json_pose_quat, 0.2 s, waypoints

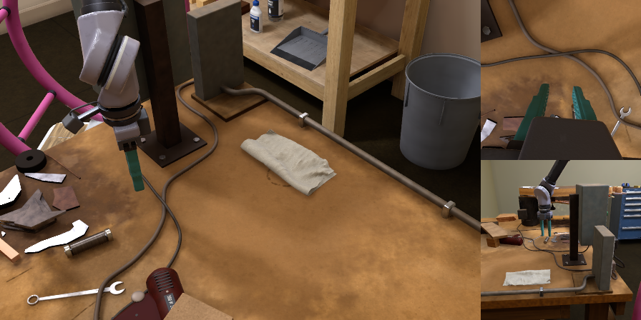R 326 -753 836, 1 1 -100, 44 -90 0, 33. Camera 635 -1478 1514, -12 75 -65, 99 12 -4
{"arm": {"position": [0.326, -0.753, 0.836], "rotation": [0.002, -0.974, -0.227, -0.004], "gripper": 0.033}}

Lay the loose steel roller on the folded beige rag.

{"arm": {"position": [0.292, -0.795, 0.838], "rotation": [0.001, -0.964, -0.265, 0.000]}}
